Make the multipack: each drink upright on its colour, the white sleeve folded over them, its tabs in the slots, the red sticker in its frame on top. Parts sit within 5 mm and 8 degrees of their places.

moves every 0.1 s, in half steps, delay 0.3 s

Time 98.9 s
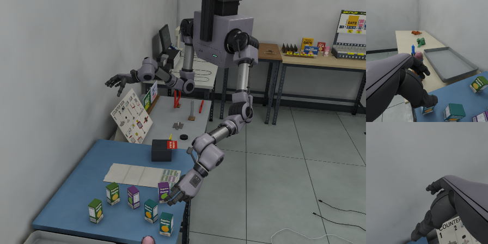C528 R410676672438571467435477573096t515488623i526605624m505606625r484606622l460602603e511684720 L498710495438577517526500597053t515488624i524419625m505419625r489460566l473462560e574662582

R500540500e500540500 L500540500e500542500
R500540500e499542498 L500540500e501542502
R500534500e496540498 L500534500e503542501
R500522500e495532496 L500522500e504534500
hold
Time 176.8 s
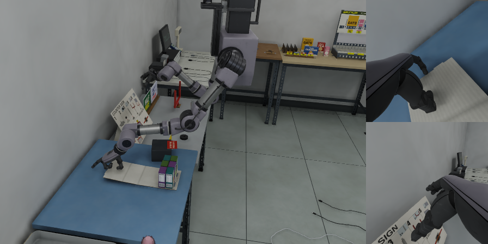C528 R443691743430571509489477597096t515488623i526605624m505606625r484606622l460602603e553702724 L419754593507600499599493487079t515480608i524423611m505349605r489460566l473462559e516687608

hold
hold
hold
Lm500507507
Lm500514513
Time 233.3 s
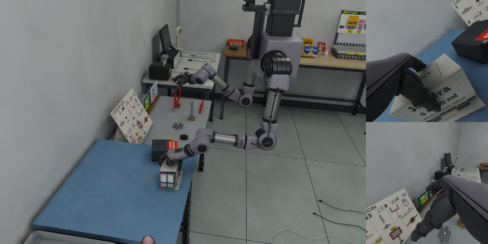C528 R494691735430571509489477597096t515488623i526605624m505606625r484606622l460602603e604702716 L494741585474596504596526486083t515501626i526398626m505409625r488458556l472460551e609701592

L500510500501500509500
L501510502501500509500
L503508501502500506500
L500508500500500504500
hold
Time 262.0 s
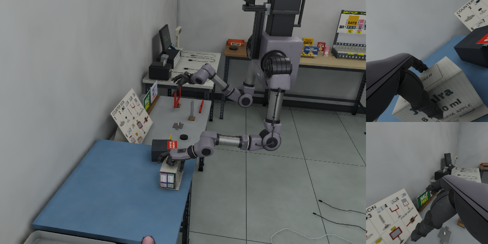C528 R494691735430571509489477597096t515488623i526605624m505606625r484606622l460602603e604702716 L494739585461592505591539487096t515512623i525405627m505394625r489460566l473462559e615701591

hold
hold
hold
hold
Li500503501
hold
hold
Li500504501
hold
Li500502500
hold
Li500501500
Li500501500
Li500501500
hold
hold
hold
hold
hold
hold
Li500502501
Li500503501
hold
hold
Li500502500
hold
hold
Li500501500
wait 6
Li500502500
Li500502501
Li500503501
hold
hold
hold
hold
Li500502500
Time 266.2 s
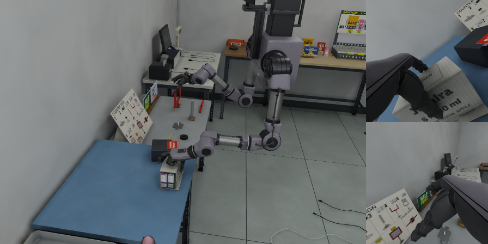C528 R494691735430571509489477597096t515488623i526605624m505606625r484606622l460602603e604702716 L494739585461592505591539487096t515512623i525405627m505394625r489460566l473462559e615701591

hold
L500498500
L499486498498502494500i500501500
L499470498498502489500
L503448498498500489500i500499500
L513434499499500491500i501493499
L524432497501500497500i501491498
L528442496502500506500i501492498
L528458496501500509500
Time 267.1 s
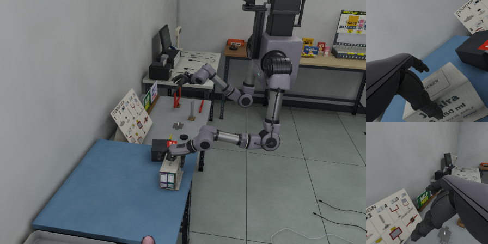C528 R494691735430571509489477597096t515488623i526605624m505606625r484606622l460602603e604702716 L495731585468595504593533486096t515512623i525404627m505394625r489460566l473462559e613700589

L524474497503500508500
L513486499i500499500
hold
hold
hold
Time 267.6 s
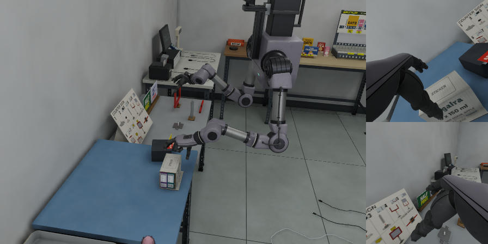C528 R494691735430571509489477597096t515488623i526605624m505606625r484606622l460602603e604702716 L502719584463593505592537486096t515512623i526395624m505394625r489460566l473462559e621698582

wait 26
B497501495
B490502485
B481503473
B473505461
B467507450
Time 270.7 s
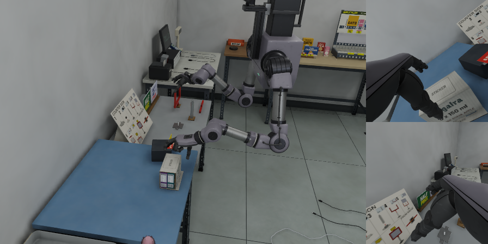C528 R495691735430571509489477597096t515488623i526605624m505606625r484606622l460602603e605702716 L502719585463593506592537486096t515512623i526394624m505394625r489460566l473462559e621698581

B461509441
B455511433
B451512428
B449513424
B450513425
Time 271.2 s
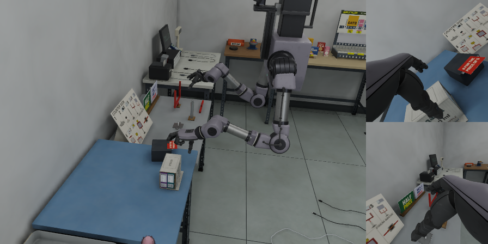C528 R522691751432571520505477597096t515488623i526605624m505606625r484606622l460602603e628702715 L505719602465593511588537472096t515512623i526394624m505394625r489460566l473462559e623698580

B450512426
B452512427
B455511431
B459510439
B465508448
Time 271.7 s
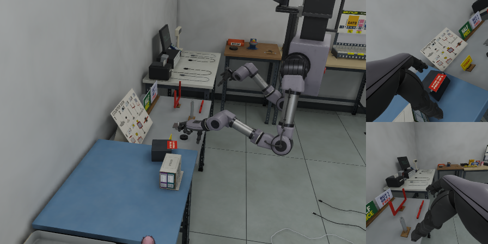C528 R577691768441571538531477592096t515488623i526605624m505606625r484606622l460602603e669702704 L519719629469593521577537448096t515512623i526394624m505394625r489460566l473462559e626698576

B472506458
B479504469
B487502481
hold
hold
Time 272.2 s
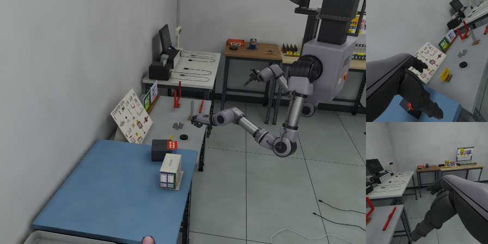C528 R622691770450571550551477583096t515488623i526605624m505606625r484606622l460602603e697702688 L535719647475593527564537433096t515512623i526394624m505394625r489460566l473462559e627698572

hold
hold
hold
hold
hold
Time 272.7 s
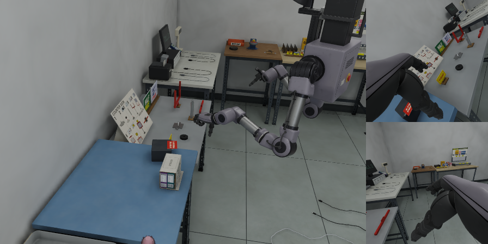C528 R628691770452571552554477581096t515488623i526605624m505606625r484606622l460602603e700702685 L537719650475593528562537431096t515512623i526394624m505394625r489460566l473462559e627698571

hold
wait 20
L492496498501490502500t500491502i500502501m500503501
L481494496501478502500t500488502i499506501m500507500
L470496493504466502500t499486501i499509501m500510500
L463498490506456506500t499487500i499510500m500511500
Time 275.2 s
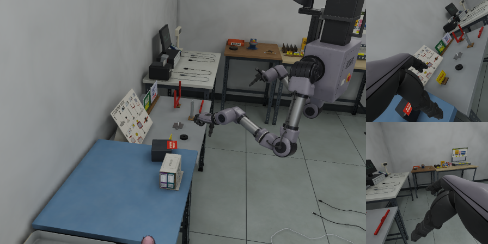C528 R628691770452571552554477581096t515488623i526605624m505606625r484606622l460602603e700702685 L537719649475593528562537431096t515512623i526394624m505394625r489460566l473462559e627698571

L459500491505448508500t500489500i499509500m500511500
L460502492505446511500t500489500i499510500m500511500
L462500496505452516500t500489500i499510500m500511500
L463502497505454518500t500489500i499511500m500511500
L467502500503460519500t500489500i499511500m500511500
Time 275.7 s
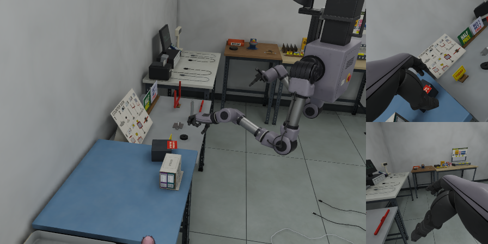C528 R628691770452571552554477581096t515488623i526605624m505606625r484606622l460602603e700702685 L527718647462590520581543460068t515492624i525408626m505409625r489460566l473462559e631701582

L471502502502464522500t500491500i499511500m500511500
L473502503502470525500t500491500i499511500m500511500
L476502503501476528500t500493500i499511500m500511500
L478502502499482529500t500497500i499506500m500505500
L482502502500490526500t500501500i500502500m500501500
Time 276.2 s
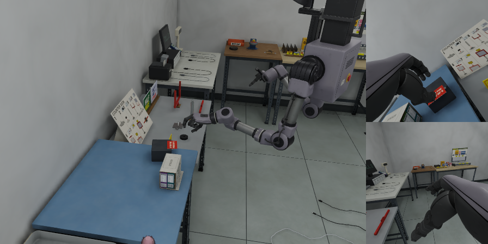C528 R628691770452571552554477581096t515488623i526605624m505606625r484606622l460602603e700702685 L517718646442581505581558494036t515477624i523425626m505426625r489460566l473462559e632702596

L488508500499494522500t501493498i500504499m500503499r500499499l500500499
L493516500500498514500t500499500i500502500m500502500r500499500l500500501
L496524500500500507500t500497499i500503499m500502499l500500501
L498528501t500492498i500505499m500504499r500500498l500500498
L500518500t500501500i500501500m500501500r500501500l500500499
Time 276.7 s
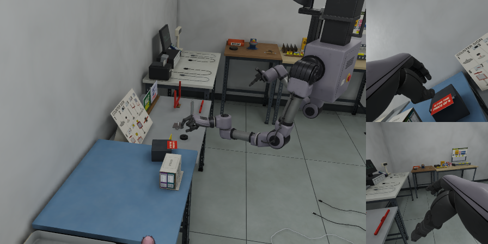C528 R628691770452571552554477581096t515488623i526605624m505606625r484606622l460602603e700702685 L512719646425566496566575503020t515470624i522435625m505435625r489460565l473462559e627701597

Lt500496500i500502500m500502500r500500499l500500499
Lt500505502i500497501m500498501r500500502l500500501
L500500500r500500501l500500501
L500504500t500504501
L496528500
L489552502
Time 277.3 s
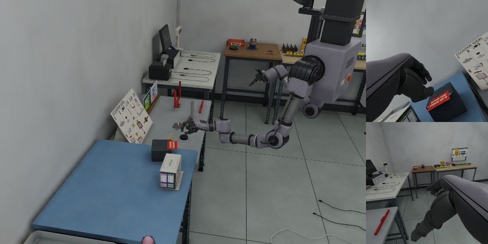C528 R628691770452571552554477581096t515488623i526605624m505606625r484606622l460602603e700702685 L512724646424565496564576503014t515467624i522438625m505438625r489460565l473462559e626701597

L484570501
L481568500
L474552500500500500500
L469528500
L467512500
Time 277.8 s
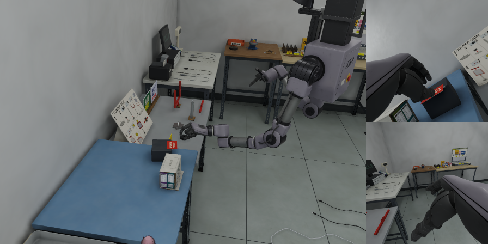C528 R628691770452571552554477581096t515488623i526605624m505606625r484606622l460602603e700702685 L510733647424564496564577503019t515470625i522436626m505436625r489460566l473462559e622700598

L470504498
L482500497
hold
hold
Lt500497500i500503500m500502500
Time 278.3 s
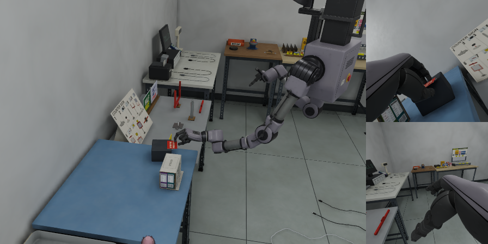C528 R628691770452571552554477581096t515488623i526605624m505606625r484606622l460602603e700702685 L502741646423564496564577503019t515470625i522436626m505436625r489460566l473462559e612697602

Lt500494500i499506500m500505500
hold
Lt500495500i499506500m500505500
Lt500495500i499506500m500505500
Lt500495500i499506500m500505500
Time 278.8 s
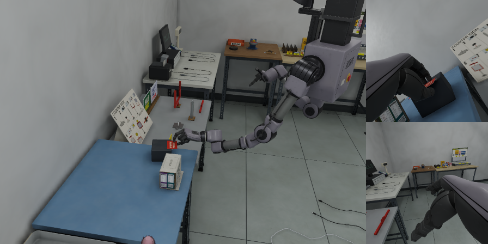C528 R628691770452571552554477581096t515488623i526605624m505606625r484606622l460602603e700702685 L501741646424564496564577503015t515468625i522438626m505438625r489460566l473462559e611697602

Lt500495500i499506500m500505500
Lt500496499i500503499m500501499
Lt501491497i500506498m500504498r500500499l500500499
Lr500500498
Lt501490497i499508497m500506498l500500498
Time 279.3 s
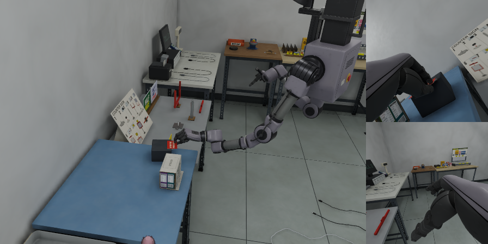C528 R628691770452571552554477581096t515488623i526605624m505606625r484606622l460602603e700702685 L501741646424564496564577503003t515463625i521445627m505444626r489460566l473462559e612697602

Li499509497m500506498r500500498
Lt501491497m500506498
L500504500t501490497i499509497m500507497l500499499
Lt501488496i499510497r500499499
L500502500t501487496m500507497l500499499
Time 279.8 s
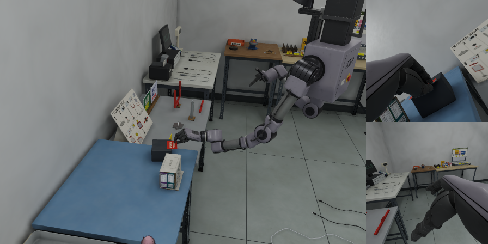C528 R628691770452571552554477581096t515488623i526605624m505606625r484606622l460602603e700702685 L501740646423564496564577503000t515460624i521446626m505445626r489460564l473462558e612697602

L500500500t502487495i499511496m500508496r500499498l500500499
L499498498t502486495
L499496498t502485494i499512495m500508496l500500499
L499496498
L499494498t502484494i499512495m500508496l500500499
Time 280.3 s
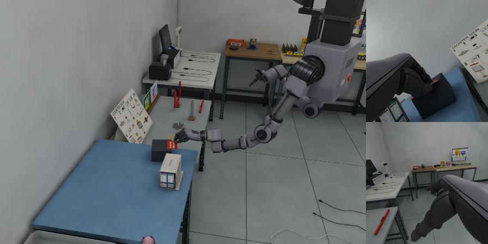C528 R628691770452571552554477581096t515488623i526605624m505606625r484606622l460602603e700702685 L501740646423564496564577503000t515459624i521447626m505447625r489459562l473461556e612697602

Lt502483494i499513495m500509496r500500499
L502494499t503482492m500509495
Lt503481492i499514494
L500496500t503480491i499515493m500510494r500500499l500499499
L500496500
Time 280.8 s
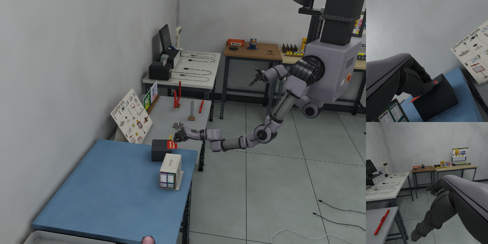C528 R628691770452571552554477581096t515488623i526605624m505606625r484606622l460602603e700702685 L500739646424564496564576503000t515458624i521448626m505447625r488459561l473462555e612697602

Lt503478490i499516493
L502496499
Lt503476489i499517492m500511493r500499499l500500499
hold
L501494502t504475488i498519492m500512493
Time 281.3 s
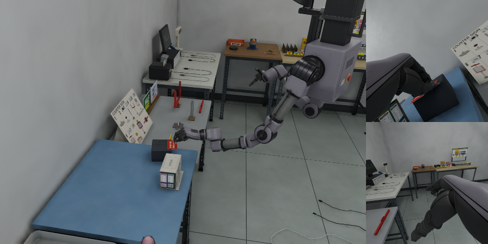C528 R628691770452571552554477581096t515488623i526605624m505606625r484606622l460602603e700702685 L500738646424565496564576503000t515457624i521447626m505448625r488459560l473461554e612697601

Lt504474487i498519491r500500499
Lt504472486i498520491m500513493
hold
Lt505471485i498521490m500514492l500500499
Lt505470484r500500499
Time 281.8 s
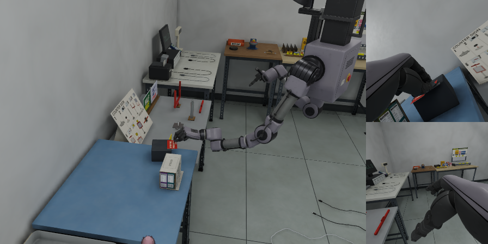C528 R628691770452571552554477581096t515488623i526605624m505606625r484606622l460602603e700702685 L500738646424565496565576503000t515457624i521448626m505448625r488458558l472461553e612697601

hold
L502496499t505468483i498523489m500515491l500499499
L504476500t506467482i498523488m500516490r500499499
L506452498
L509428492501502494500t506466481i498524488
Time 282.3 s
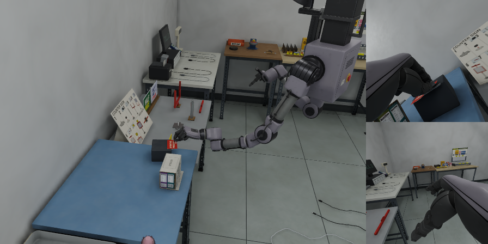C528 R628691770452571552554477581096t515488623i526605624m505606625r484606622l460602603e700702685 L500737646424564496564577503000t515457624i521448626m505448625r488458557l472461552e612697601

L508414479501506490500t506465480m500517490
L500432443500508488500
L492454408499508487500
L487480390497508488500
L483492388498508489500
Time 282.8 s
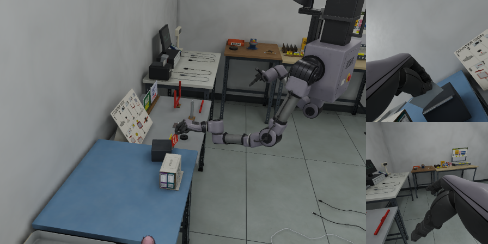C528 R628691770452571552554477581096t515488623i526605624m505606625r484606622l460602603e700702685 L502723644426568498567574502000t515457624i521448626m505448625r488457556l472460551e618699596

L481498384500508488500
L482498386500506488500
L483500388500506488500i498525487r500500499l500500499
L484500399499506491500
L486500421500504493500
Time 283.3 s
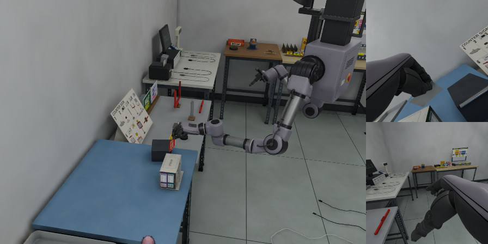C528 R628691770452571551553477581096t515488623i526605624m505606625r484606622l460602603e700702685 L499717616435576504575565495000t515457624i521448626m505449625r488457556l472460551e616694568

L491498449500502496500
L497500476
L499502491499500498500
hold
L501500502
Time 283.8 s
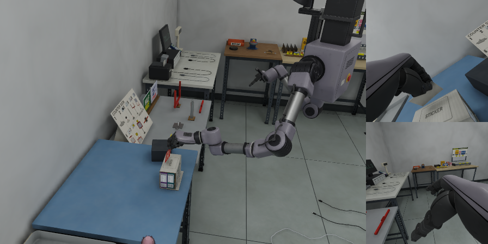C528 R628691770452571551554477581096t515488623i526605624m505606625r484606622l460602603e700702685 L495717592441581507580559491000t515457624i521448626m505449625r488457555l472460550e610678544

hold
L500504500
L504522500
L511540498501500497500
L516540499500500488500
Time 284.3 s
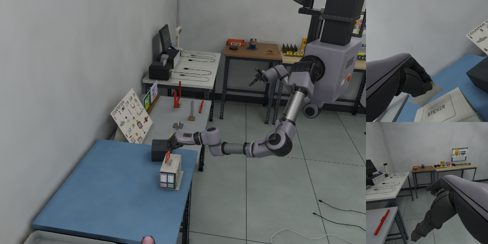C528 R628691770452571552554477581096t515488623i526605624m505606625r484606622l460602603e700702685 L495717591442581506581559491000t515457624i521448626m505449625r488457555l472460550e610677543

L516532499498500482500
L512522500499500479500
L506518498497500481500
L504510500499500487500
hold
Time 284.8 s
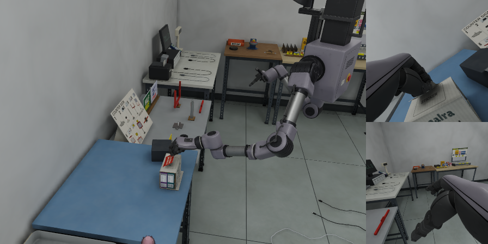C528 R628691770452571552554477581096t515488623i526605624m505606625r484606622l460602603e700702685 L498725591448585506585552491000t515457624i521448626m505449625r488457555l472460550e612680546

hold
hold
L499496498498508501500
L501494497500516500500
L501498494500518500500
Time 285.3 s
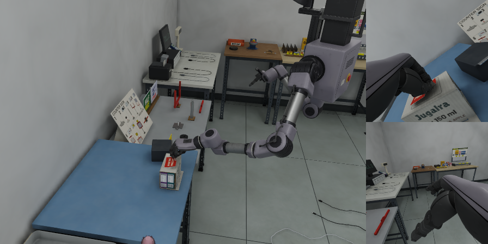C528 R628691770452571552554477581096t515488623i526605624m505606625r484606622l460602603e700702685 L499728591457590505589544490000t515457624i521448626m505449625r488457555l472460550e612681547

L502504496500516500500
L502506499500510500500
Lt507466480
hold
hold
